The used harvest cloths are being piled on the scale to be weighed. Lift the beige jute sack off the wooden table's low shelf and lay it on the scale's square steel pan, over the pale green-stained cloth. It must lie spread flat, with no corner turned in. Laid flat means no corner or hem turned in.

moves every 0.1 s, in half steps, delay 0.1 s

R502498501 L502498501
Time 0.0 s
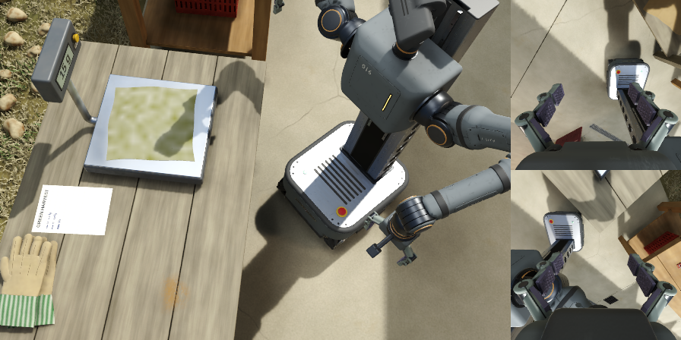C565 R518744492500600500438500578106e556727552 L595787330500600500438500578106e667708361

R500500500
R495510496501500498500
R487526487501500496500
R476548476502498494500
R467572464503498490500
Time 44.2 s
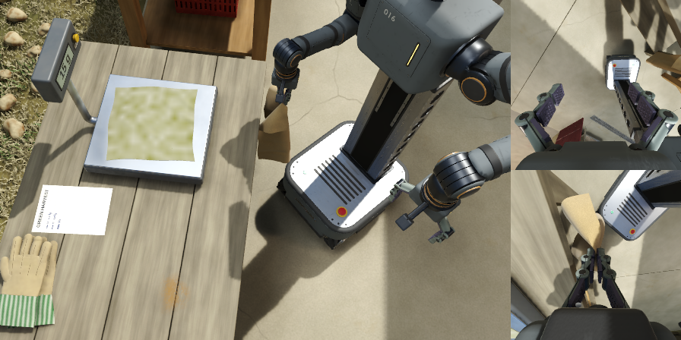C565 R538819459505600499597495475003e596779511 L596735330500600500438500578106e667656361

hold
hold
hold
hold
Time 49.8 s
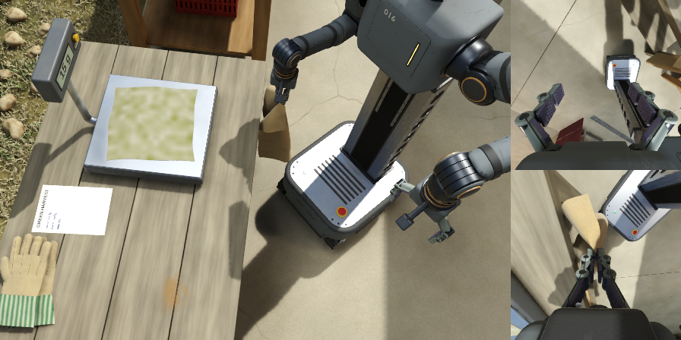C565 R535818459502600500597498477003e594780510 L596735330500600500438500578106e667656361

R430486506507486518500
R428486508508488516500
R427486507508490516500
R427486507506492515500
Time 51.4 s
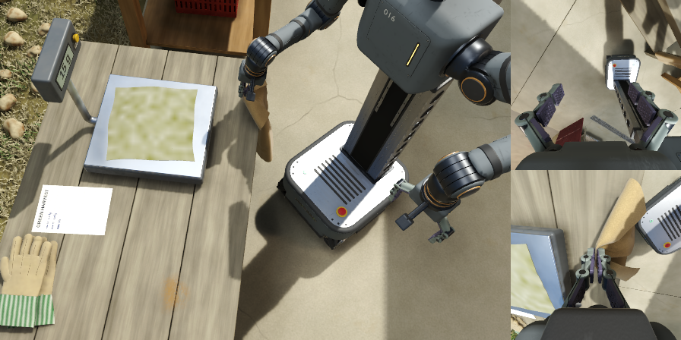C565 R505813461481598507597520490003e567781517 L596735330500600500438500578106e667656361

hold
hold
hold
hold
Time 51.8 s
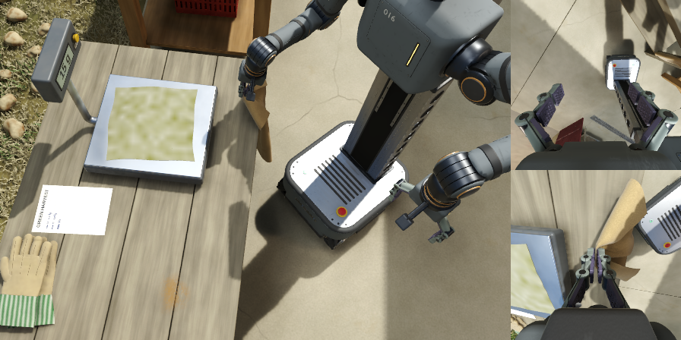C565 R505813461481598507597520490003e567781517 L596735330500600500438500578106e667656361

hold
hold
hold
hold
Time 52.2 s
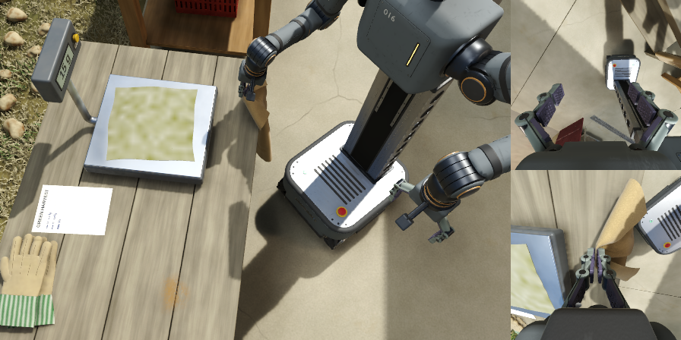C565 R505813461481598507597520490003e567781517 L596735330500600500438500578106e667656361

hold
hold
hold
hold
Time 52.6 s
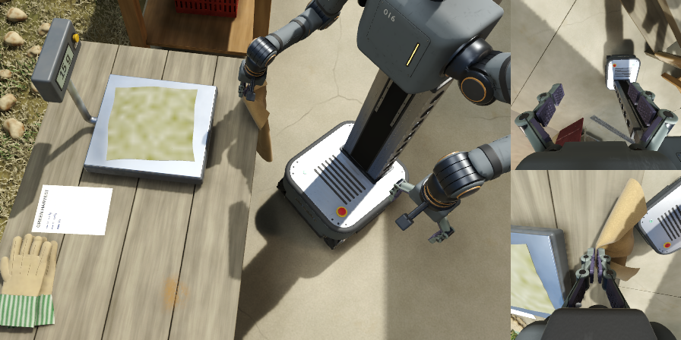C565 R505813461481598507597520490003e567781517 L596735330500600500438500578106e667656361

hold
hold
hold
hold
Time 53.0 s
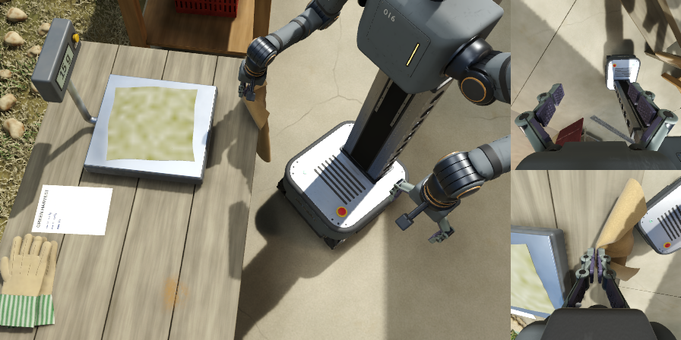C565 R505813461481598507597520490003e567781517 L596735330500600500438500578106e667656361

hold
hold
hold
hold
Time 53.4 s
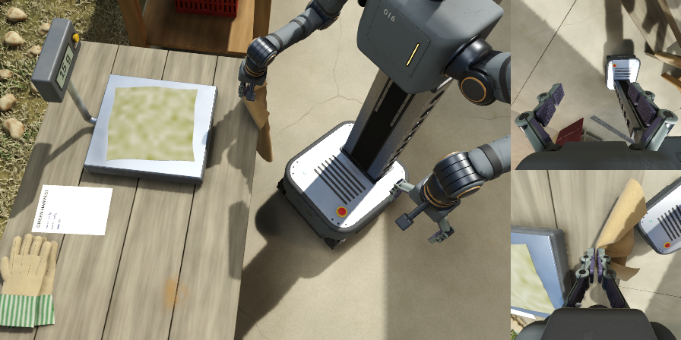C565 R505813461481598507597520490003e567781517 L596735330500600500438500578106e667656361

hold
hold
hold
hold
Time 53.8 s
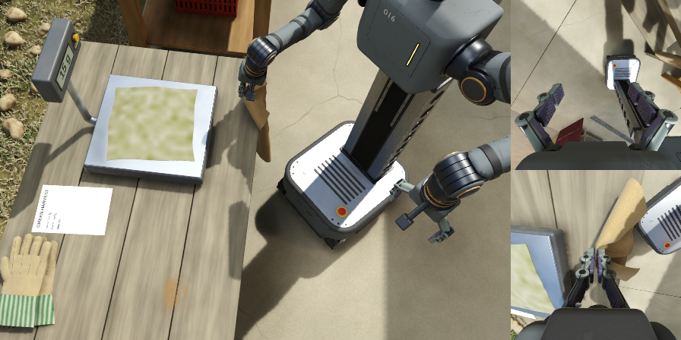C565 R505813461481598507597520490003e567781517 L596735330500600500438500578106e667656361

hold
hold
hold
hold
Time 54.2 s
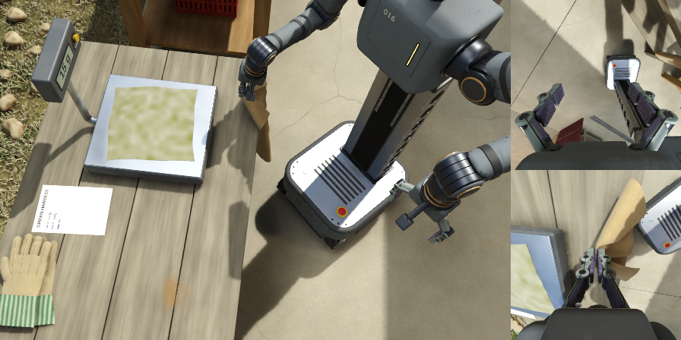C565 R505813461481598507597520490003e567781517 L596735330500600500438500578106e667656361

hold
hold
hold
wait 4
L500496503
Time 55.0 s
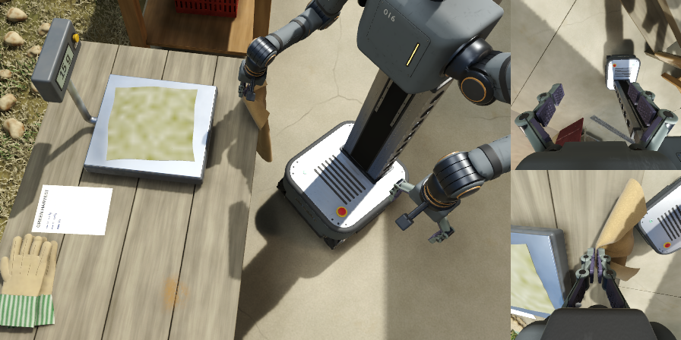C565 R505813461481598507597520490003e567781517 L596735330500600500438500578106e667656361

Re506494495 L500492503e500490500
L500484503e498486499
Re515482494 L503478502e498480499
Re515478494 L503474502e498476499
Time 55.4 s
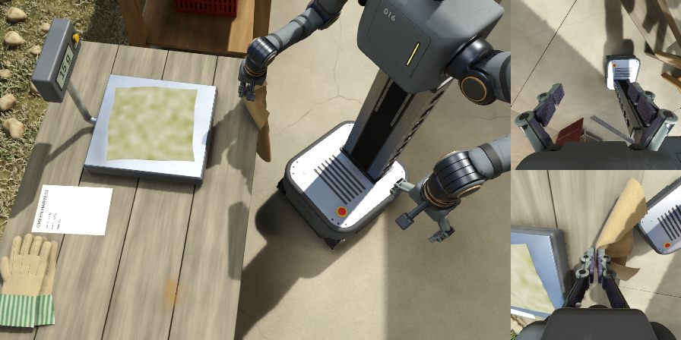C565 R505813461481598507597520490003e567780516 L595734330500600500438500578106e667655362

R502500501e519474492 L503470502e498470499
Re523466490 L500464503e497462498
Re523464490 L502460501e497458498
R500500503e522460492 L502456501e497456500
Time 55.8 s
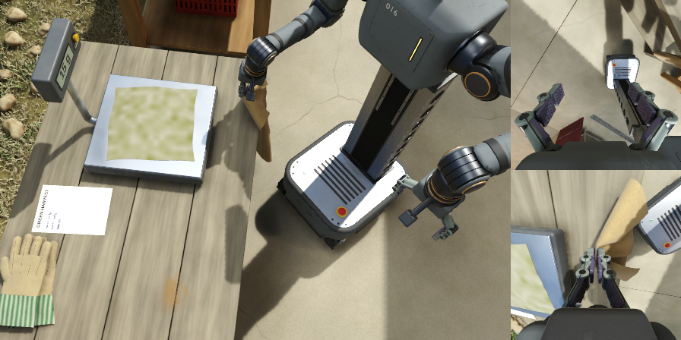C565 R506813461481598508598520490003e570776515 L596729330500600500438500578106e667651362

Re521456493 L502452501e498452499
Re520452490 L500448503e498448499
Re519450489 L500444503e498444499
Re520448487 L502442504e498442499
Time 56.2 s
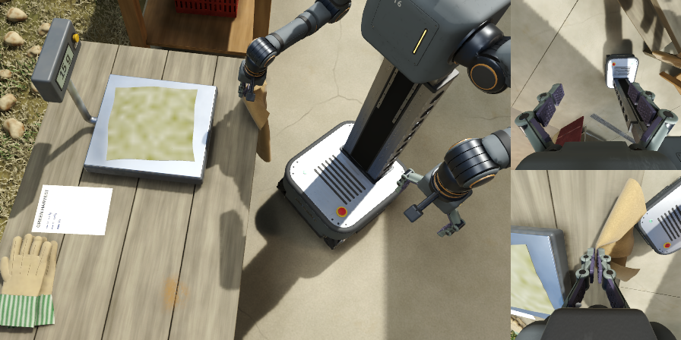C565 R505814461481598508597520490003e573769514 L596722330500600500438500578106e667643361

Re519448489 L503442502e497442500
Re517448488 L503440502e497442500
Re514448488 L502440501e496442502
Re513448487 L500438503e498442503
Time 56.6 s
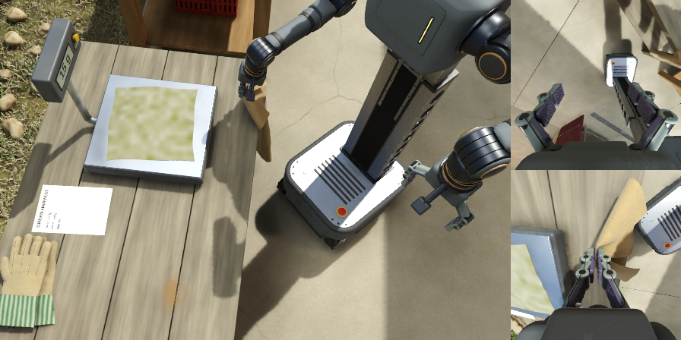C565 R505814461481598508598520490003e576760512 L596712330500600500438500578106e667634362

Re510448487 L500440503e496442502
Re508448486 L500440503e499442502
Re507448485 L502442501e497444500
Re505448486 L502444501e498444499
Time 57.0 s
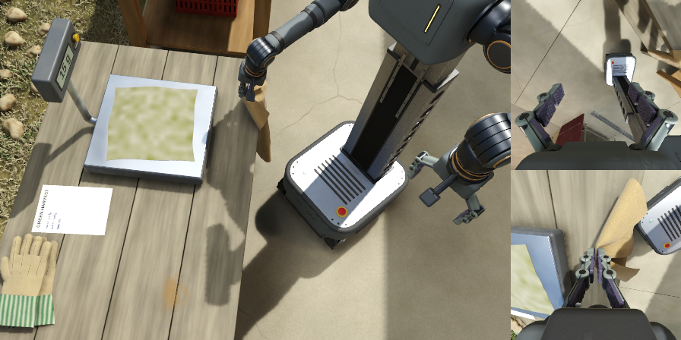C565 R505814461481598508598520490003e578752510 L595703330500600500438500578106e667624362

Re504448485 L503448502e498446499
Re501448486 L502452504e498448496
R502496501e501454486 L502454504e498452496
Re500460487 L500458503e497456498
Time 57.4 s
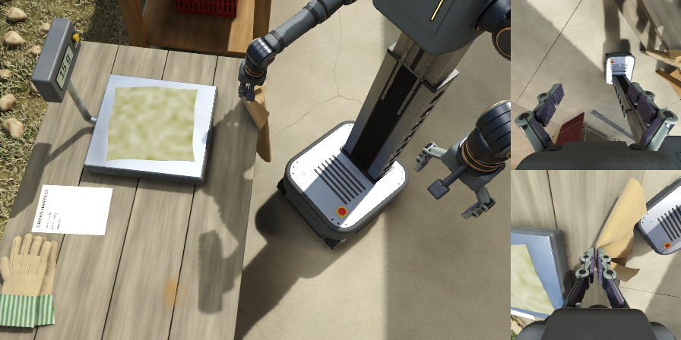C565 R505814461481598508598520490003e578743508 L596694330500600500438500578106e667616362

Re499466489 L500462503e497462500
Re499472492 L500468503e497468500
Re499476492 L503472502e497474500
L503478502e498480499
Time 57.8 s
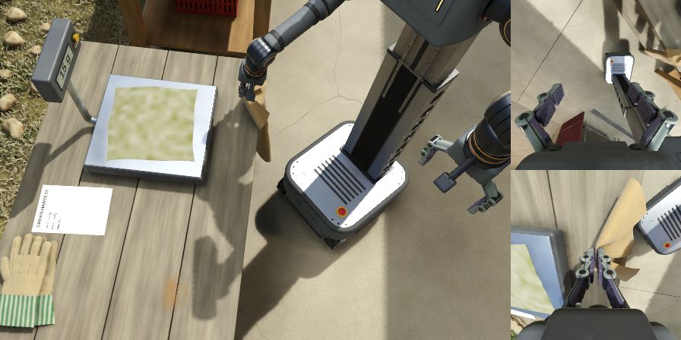C565 R505814461481598508597520490003e578737506 L595688330500600500438500578106e667609361

L503484502
L500490503
hold
hold
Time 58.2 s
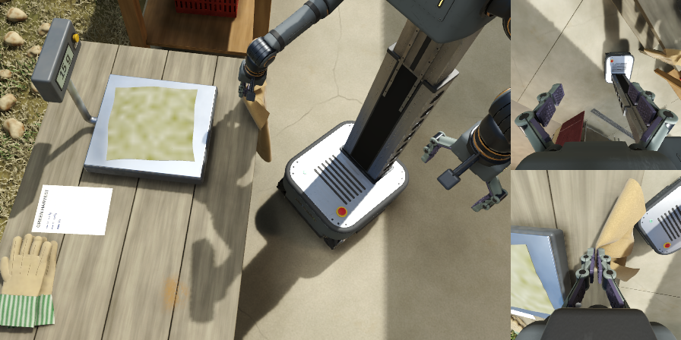C565 R506814461481598508597520490003e578734505 L596685330500600500438500578106e668607361

hold
hold
hold
R512498501500498500500
R525500504501496498500
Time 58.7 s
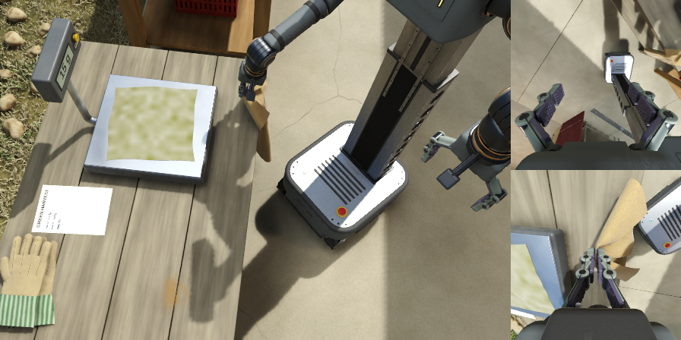C565 R505814461481598507597520490003e578734505 L595685330500600500438500578106e667606362

R550502504501492496500
R572504505501488493500
R588504507499484489500
R597506509497482488500
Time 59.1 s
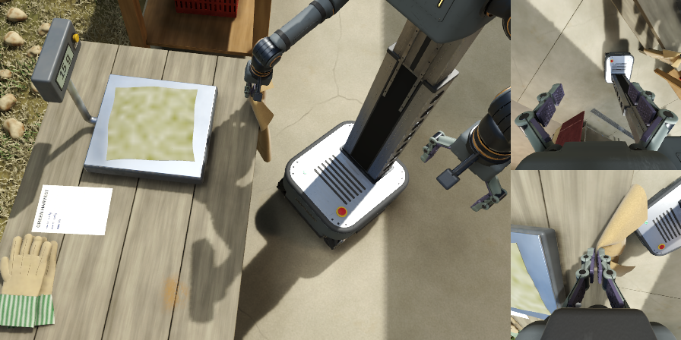C565 R512814461482598507598518494003e583734506 L595685330500600500438500578106e667606362

R599508513498482486500
R598508517497480488500
R590508534499476489500
R579508551499472492500
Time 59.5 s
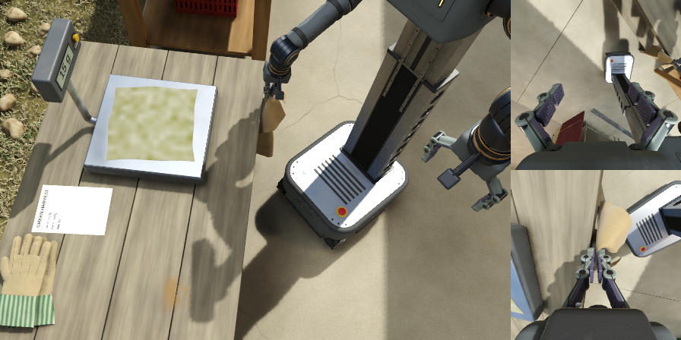C565 R528815463488599505599511504003e594731508 L596685330500600500438500578106e667606362

R561508572501468496500
R541508587500464500500
R528508595500462503500
R519506600500462503500
